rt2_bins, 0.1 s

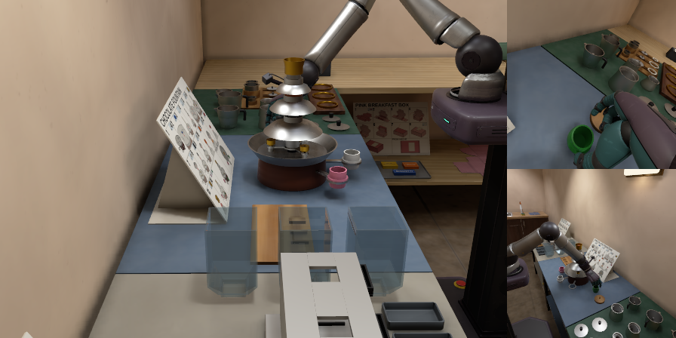R 596 -220 80, 25 6 -97, 24 -97 0, 45, tips 15 6 124, 15 88 125, 6 44 74, -10 40 66, -21 39 59. Base. Camera 685 1435 642, -2 -92 -39, -100 2 -1

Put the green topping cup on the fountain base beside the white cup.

0 128 128 124 128 128 128 149 128 133 128 128 124 128 128 128 128 128 128 128 128 128 128 128 128 128
